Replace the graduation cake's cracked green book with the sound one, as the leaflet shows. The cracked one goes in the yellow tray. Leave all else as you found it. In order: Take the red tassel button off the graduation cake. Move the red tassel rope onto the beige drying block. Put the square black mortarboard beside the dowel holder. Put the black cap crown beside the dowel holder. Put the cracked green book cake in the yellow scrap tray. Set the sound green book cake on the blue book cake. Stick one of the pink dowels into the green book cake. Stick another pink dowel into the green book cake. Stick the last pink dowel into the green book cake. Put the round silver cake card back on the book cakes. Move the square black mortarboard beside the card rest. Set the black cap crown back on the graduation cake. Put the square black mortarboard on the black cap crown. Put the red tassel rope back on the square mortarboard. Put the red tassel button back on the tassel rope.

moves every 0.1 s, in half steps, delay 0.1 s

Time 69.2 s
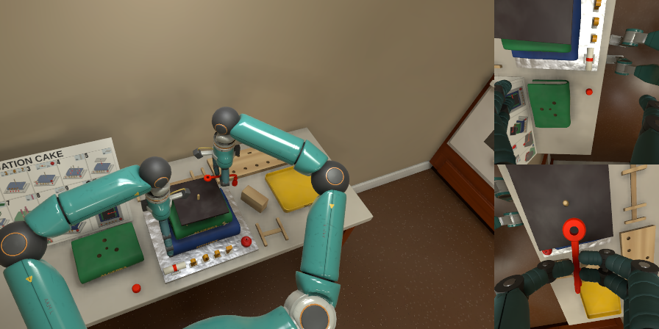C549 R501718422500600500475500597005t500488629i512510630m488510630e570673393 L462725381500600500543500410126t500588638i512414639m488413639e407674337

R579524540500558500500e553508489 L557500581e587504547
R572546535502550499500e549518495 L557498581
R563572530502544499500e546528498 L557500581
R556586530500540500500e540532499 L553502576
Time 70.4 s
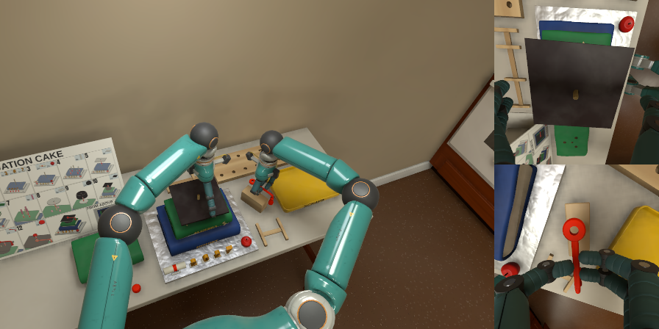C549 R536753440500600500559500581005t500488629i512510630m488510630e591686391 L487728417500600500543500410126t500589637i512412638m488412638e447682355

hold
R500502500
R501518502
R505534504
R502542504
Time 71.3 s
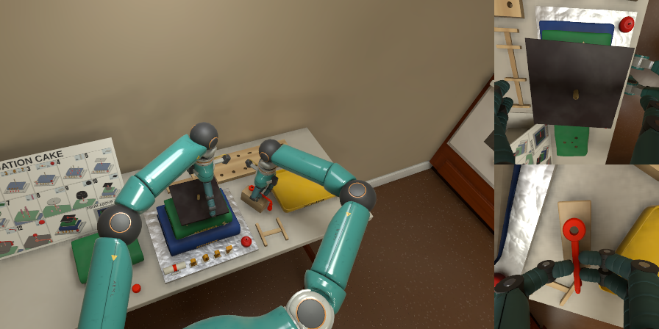C549 R537764441501600500559500581005t500488629i512510630m488510630e591690393 L487728417500600500543500410126t500589637i512412638m488412638e447682355

R500516500
hold
hold
R500500500
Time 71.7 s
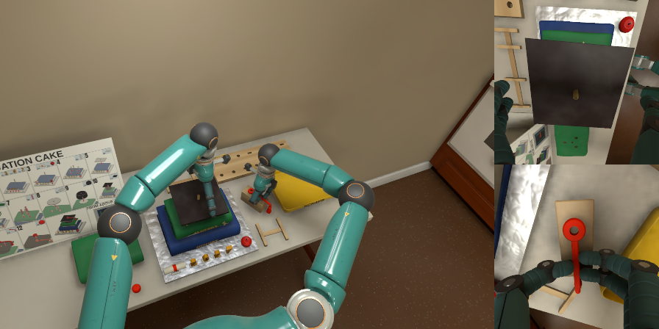C549 R537768441500600500559500581005t500488629i512510630m488510630e591692393 L487728417500600500543500410126t500589637i512412638m488412638e447682355

hold
Ri500499500 L499498498
R500498500t500501500m500499500 L493486490
Rt500499500i500501500m500501500 L482476478
R500496500t500498500i500502500m500502500 L466482457
R500492500t500496500i500504500m500504500 L450492438
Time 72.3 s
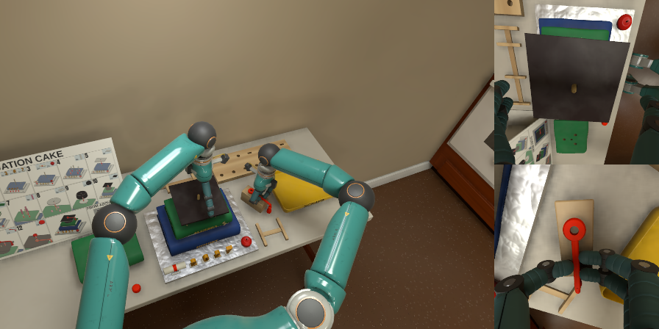C549 R537768441500600500559500581005t500488629i512511630m488510631e591692393 L486726415500600500543500410126t500589637i512412638m488412638e444680353

R497474499t500495500i500505500m500505500 L443496428
R497452499t500491500i500509500m500510500 L441498425498498501500
R500436500500498500500i500508500e502474490 L442498422
R502434499500492500500e500474491 L442498422
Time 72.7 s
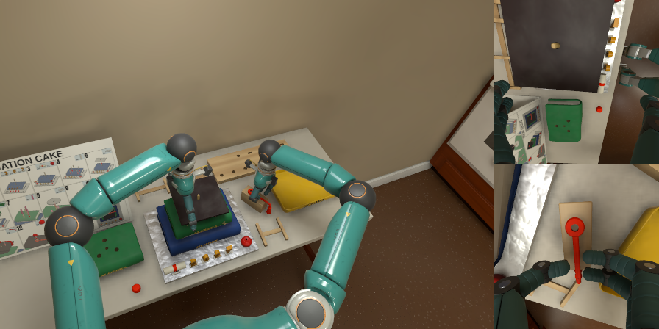C549 R536763441500600500559500581014t500484629i512515630m488515631e591690393 L475724401500600501543501410126t500589637i512412638m488412638e422676346

R500454500500476500500e501484493 L440498423
R500480500500462500500 L440498423e427492441
R500494500500450500500 L443498424497498499500e431492437
R500498500498442501500 L443498426e435496435
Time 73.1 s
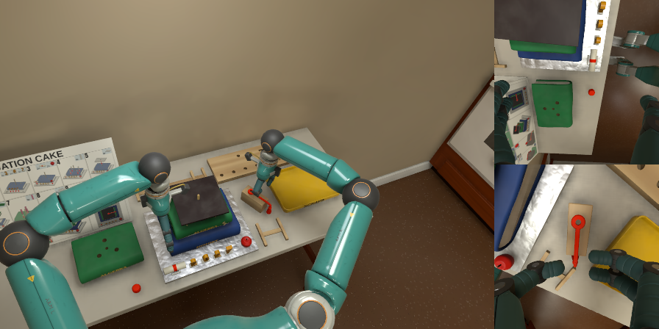C549 R536752441500600500544500590027t500477629i512522630m488522631e592686391 L460724381500600500544500410126t500589637i512412638m488412638e404674334

R500500500497438499500 L446498431
R500500500499436498500 L454498441
R501502502500440500500 L465500455
R501500502500444500500 L477498469500500500500
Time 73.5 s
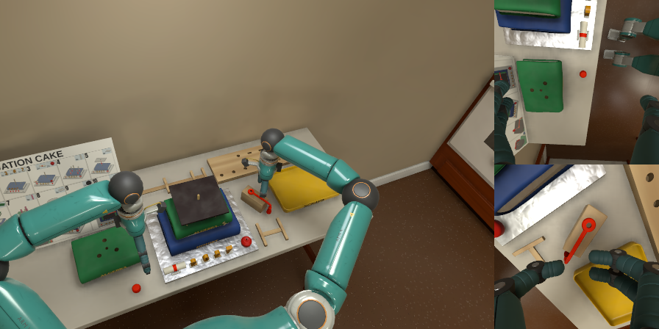C549 R536751441500600500499500600028t500477629i512522630m488522631e592687391 L449724366500600500545500410126t500589637i512412638m488412638e391674320

R502500499500452500500 L488498486
R500500500500462500500 L496500497
R500502500500472500500
R500500500500480500500
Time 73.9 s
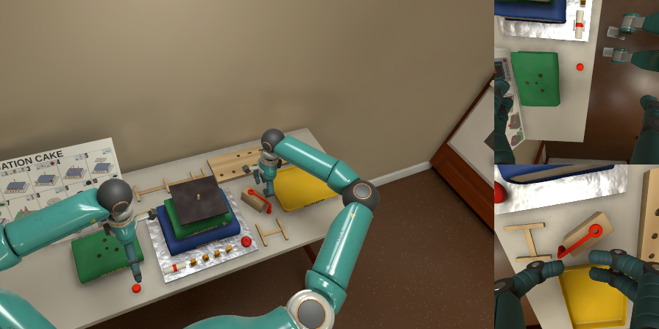C549 R537751441500600500467500594028t500477629i512522630m488522631e592688392 L446723362501600500545500410126t500589637i512412638m488412638e388675316

R500500500500490500500 L500500500
hold
hold
hold
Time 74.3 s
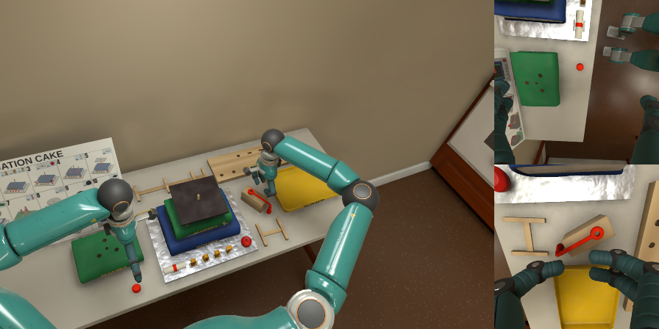C549 R537751441500600500455500589028t500477629i512522630m488522631e592689392 L446723362500600500545500410126t500589637i512412638m488412638e388675316

B501499500
B503495500
B506490499
B509485499
B512481499
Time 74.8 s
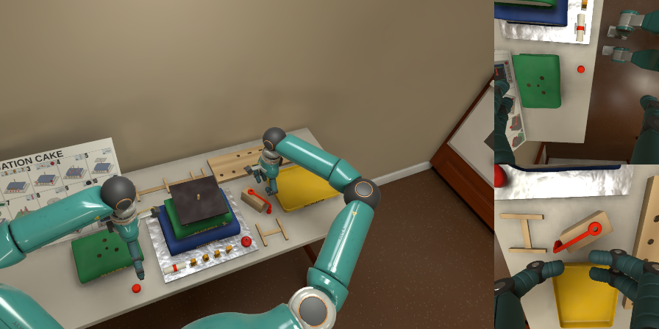C549 R539751443500600500455500589028t500477629i512522630m488522631e594689394 L448723364501600500544500410126t500589637i512412638m488412638e389675318

B515476499
B518472498
B520469498
B521467498
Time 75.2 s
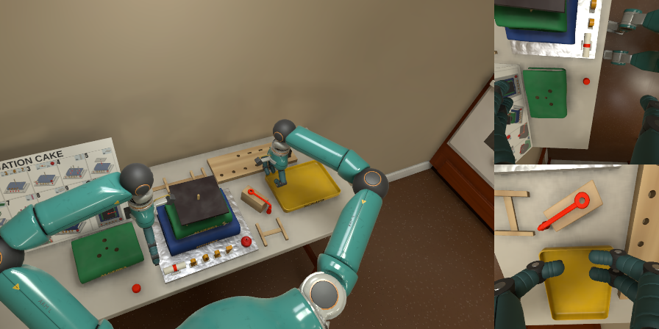C549 R547751454500600500456500590028t500477629i512522630m488522631e602689403 L456723376501600500544500410126t500589637i512412638m488412638e397675328

B522466498
B522465498
B522464498
B522464498
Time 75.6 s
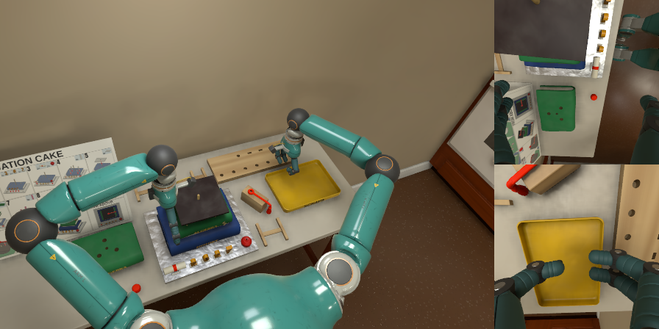C549 R559751469500600500456500590028t500477629i512522630m488522631e613689417 L467723391501600500543500410126t500589637i512412638m488412638e407675344

B522465498
B521468499
B519471499
B517473498
